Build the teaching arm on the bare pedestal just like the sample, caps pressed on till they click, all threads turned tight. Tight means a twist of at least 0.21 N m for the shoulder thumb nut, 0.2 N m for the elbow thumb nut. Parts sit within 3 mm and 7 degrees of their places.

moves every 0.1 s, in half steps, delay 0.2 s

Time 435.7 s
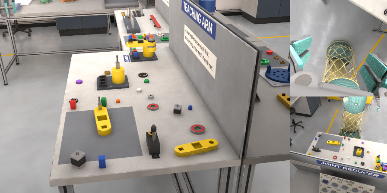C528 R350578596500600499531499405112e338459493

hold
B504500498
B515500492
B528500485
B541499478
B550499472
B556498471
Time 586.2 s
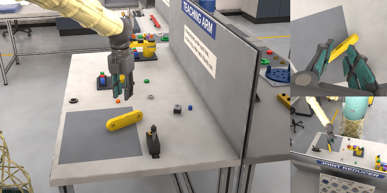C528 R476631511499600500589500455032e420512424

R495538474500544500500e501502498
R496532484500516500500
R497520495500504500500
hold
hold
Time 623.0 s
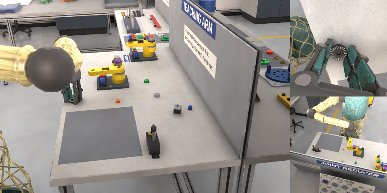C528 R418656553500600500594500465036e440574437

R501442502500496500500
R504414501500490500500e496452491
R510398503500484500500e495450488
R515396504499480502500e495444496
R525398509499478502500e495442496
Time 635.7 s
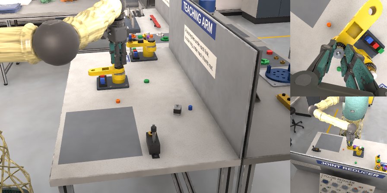C528 R468619566500600500456500590023e443561448

R500504500500604500500e500498500
R500504500499604502500
R500504500499604502500e499492502
R500504500500604500500e499494502
R500504500500602500500e499492502
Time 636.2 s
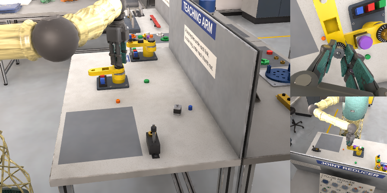C528 R468619566500600500549500587023e442558449

R500504500500604500500e500496500
R498504499500604500500
R498504501499604502500e499492502
R498504501499604502500e499496502
R498504501500604500500e499494498
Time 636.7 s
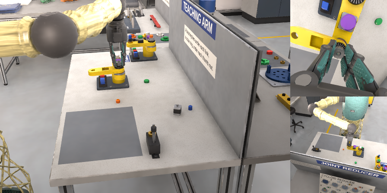C528 R468619566500600500600500508023e442556448

R498504501500604500500
R499504502501602502500e499492498
R499504502502602501500e499494502
R499504502500604500500e498488499
R499502502500604500500e498488499
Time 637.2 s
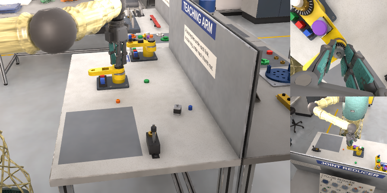C528 R468619566500600500554500416023e442552449

R499502502502604501500e498490499
R499502502502604501500e498490499
R499502502500604500500
R499502502502602501500e499488504
R499502502502602501500
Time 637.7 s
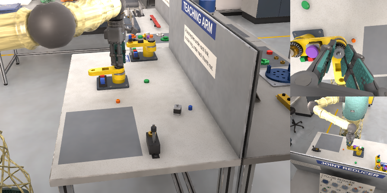C528 R468619566500600500460500409023e441548449

R499502502502602501500e498486506
R499502502500602500500e498488506
R501502502500602500500e498488506
R501502502502572501500
R499502502502530501500
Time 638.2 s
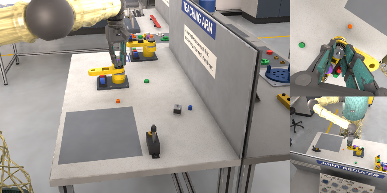C528 R468619566500600500402500482023e440544450

hold
hold
R500500500500500500500
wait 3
R499500502500500500511
hold
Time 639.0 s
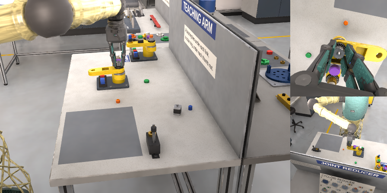C528 R468619566500600500400500496023e440543450

hold
hold
R500500500500492500500
R500500500500460500500e501508496
R499500502500428500500e503516497
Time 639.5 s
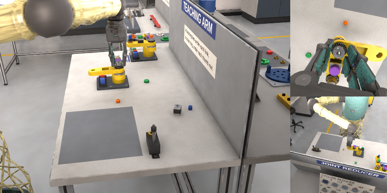C528 R468619566500600500400500495034e440543450

R500500500500410500500e503518497
R498500499500402500500e503518497
R498500499500398500500e502514499
R500500500500398500500e502514499
R500500500501398498500e502516499
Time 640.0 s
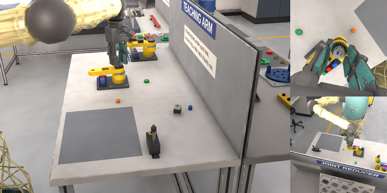C528 R468619566500600501431500428034e441547449

R500498500501398498500e502516499
R500498500498398499500e502516499
R500500500498398499500e502516499
R500500500500398500500
R500500500500398500500e501514496
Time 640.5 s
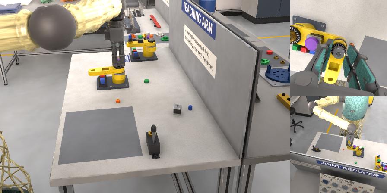C528 R468619566500600500521500402034e441551449

R498500499500398500500
R500502500500396500500e502514501
R499498502501396498500e502514501
R499500502501398498500e502512501
R500500500500398500500e502512501
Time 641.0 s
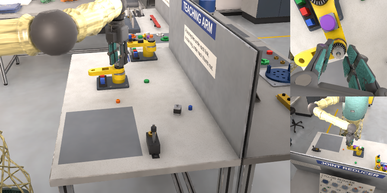C528 R468619566500600500596500473034e442555448

R500500500500398500500e501508502
R500500500500398500500e501510498
R498498499501398498500e501510498
R498500499501398498500e501508502
R500500500498398499500e501508502
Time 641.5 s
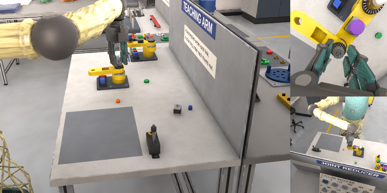C528 R468619566499600500582500557034e442557448

R499500502498398499500e501508502
R499500502500398500500e501510498
R500500500500398500500e501510498
R500500500500398500500
R500500500500428500500e500502500
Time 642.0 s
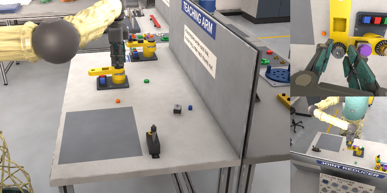C528 R468619566500600500490500599034e443560448

R499498502500472500500
R498500499500494500500
R500500500500500500482
hold
hold
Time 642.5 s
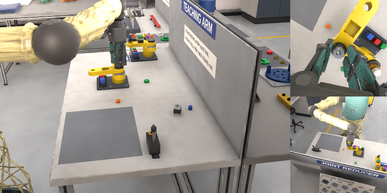C528 R468619566500600500458500591034e443560448

hold
hold
R500500500500532500492e500500500
R500500500500574500500e500498500
R500500500500596500500e500496500
R500500500500602500500
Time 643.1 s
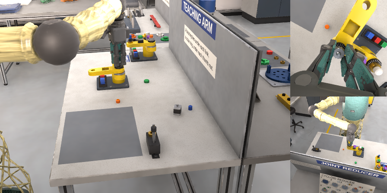C528 R468619566500600500475500597023e443560448

R500500500500602500500e499492502
R500500500500602500500
R500500500500602500500e499492502
R500500500500602500500e499492502
R500500500500602500500e499492502
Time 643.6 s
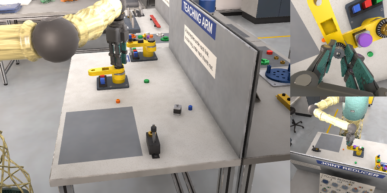C528 R468619566500600500566500575023e442558448

R500500500500602500500e499492502
R499500502500602500500e499492498
R499500502500604500500e499490502
R499500502500604500500e499490502
R500500500500602500500
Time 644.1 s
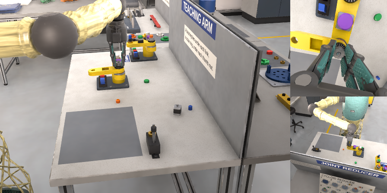C528 R468619566500600500599500488023e442555449

R500500500502602501500e498488499
R500500500500602500500e499496498
R500500500502602501500
R500500500502602501500e498486499
R499500502500602500500e499488504
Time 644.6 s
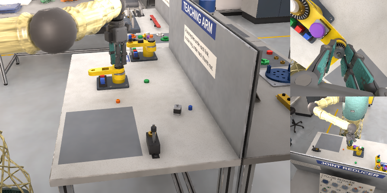C528 R468619566500600500554500416023e442553449

R500500500499602502500e498490499
R500500500502604501500e498486501
R500500500500604500500e498484501
R500500500500602500500e498484501
R500500500500602500500e498484501
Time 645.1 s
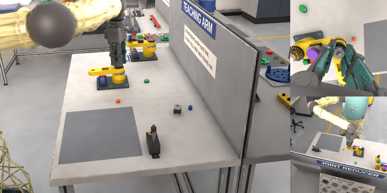C528 R468619566500600500460500408023e441549449

R500500500500602500500e497484503
R500500500500600500500e497482503
R500500500500572500500
R500500500500530500500
hold
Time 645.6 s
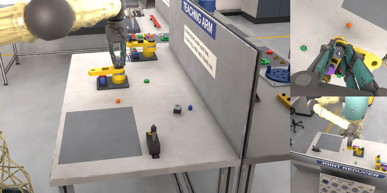C528 R468620566500600500401500488023e440543450

hold
R500500500500500500511
hold
hold
R499498502
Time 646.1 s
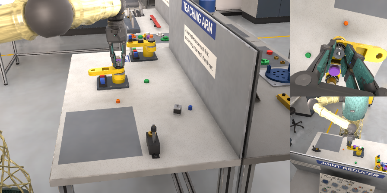C528 R468620566500600500400500495034e440543450

R499498502500486500500
R499500502500448500500e502514494
R500500500500414500500e504522495
R501500498500400500500e503518497
R498500499500398500500e503518497
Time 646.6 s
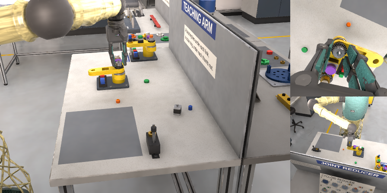C528 R468619566500600500408500460034e441545450

R498500501500398500500e503520497
R500500500500398500500e502516499
R500500500500398500500e502516499
R500500500500398500500e502516499
R500500500501398498500e502516499
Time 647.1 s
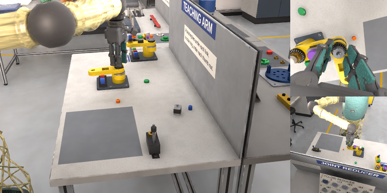C528 R468619566500600500482500402034e441550449

R499500502501396498500
R498500501500396500500e502512501
R500500500498398499500e502514501
R500502500500398500500e502514501
R500498500500398500500e502514501
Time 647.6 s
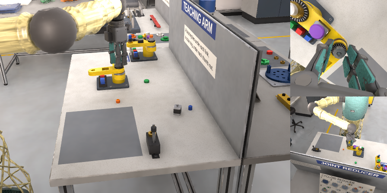C528 R468620566500600500572500431034e442554449

R500498500501398498500
R498500501501398498500e501508498
R498500501500398500500e502514501
R500502500498398499500e502516501
R502500501500398500500
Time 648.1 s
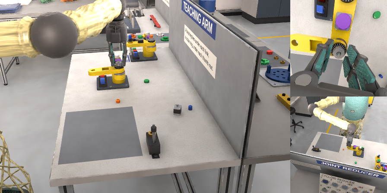C528 R468619566500600500598500521034e442557448

R500500500500398500500e500504500
R500498500501398498500e501510498
R498500499500398500500e501510498
R500500500500398500500e501508498
R499500502500398500500e501508502
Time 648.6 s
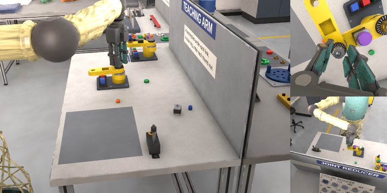C528 R468619566500600500538500593034e442559448

R499500502500398500500e501510498
R498500501501410498500
R500500500501448498500e500502500
R500498500
hold
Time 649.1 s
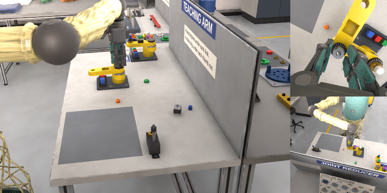C528 R468619566501600500459500591034e442560448

R500500500500502500482
hold
hold
hold
R500500500500512500500
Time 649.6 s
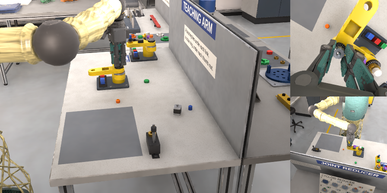C528 R468620566500600500459500591023e442561448

R500500500500550500492e500498500
R500500500499586502500e500498500
R500500500499602502500e499492502
R500500500500602500500e499490502
R500500500500602500500e500496500
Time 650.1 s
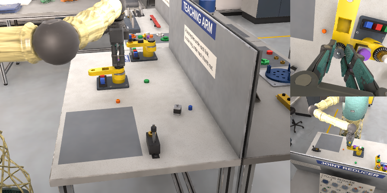C528 R468620566500600500513500599023e442560448

R500500500500602500500
R500500500500602500500e499490502
R500500500500604500500e499496502
R500500500500604500500e499494502
R500500500499602502500e499490502
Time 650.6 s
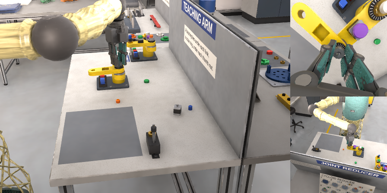C528 R468620566500600500590500545023e442557448

R500500500499602502500e499490502
R500500500500602500500e499492498
R500500500500602500500
R500500500500602500500e498488499
R500500500500602500500e499494498
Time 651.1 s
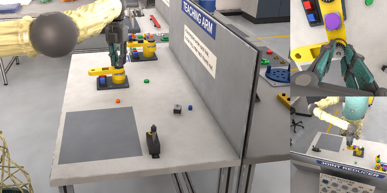C528 R468620566500600500587500451023e442554449

R500500500500602500500e498488499
R500500500502604501500e498486499
R499500502502604501500e498488499
R500498500502602501500e498488499
R500498500502602501500e498488499
